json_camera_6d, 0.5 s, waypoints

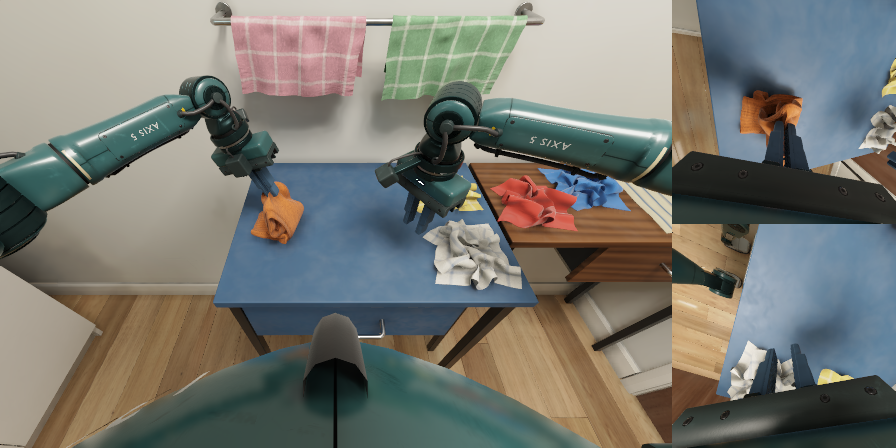R 146 -4 512, -1 66 75, -57 -62 53, 20. L -138 -72 592, 34 63 70, 93 -12 -35, 4. Base. Head 0 48. Camera 666, 0 -67 -74
{"right": {"position": [0.146, -0.004, 0.512], "rotation": [-0.819, 0.424, -0.387, -0.574, -0.621, 0.534], "gripper": 0.020}, "left": {"position": [-0.138, -0.072, 0.592], "rotation": [0.135, -0.768, 0.626, 0.930, -0.120, -0.348], "gripper": 0.004}, "base": [0.000, 0.000, 0.000], "head": [-0.002, 0.838]}

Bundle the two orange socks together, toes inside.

{"right": {"position": [0.146, -0.004, 0.512], "rotation": [-0.819, 0.424, -0.387, -0.574, -0.621, 0.534], "gripper": 0.020}, "left": {"position": [-0.180, -0.048, 0.620], "rotation": [0.062, -0.765, 0.641, 0.866, -0.279, -0.416], "gripper": 0.000}, "base": [0.000, 0.000, 0.000], "head": [-0.002, 0.837]}
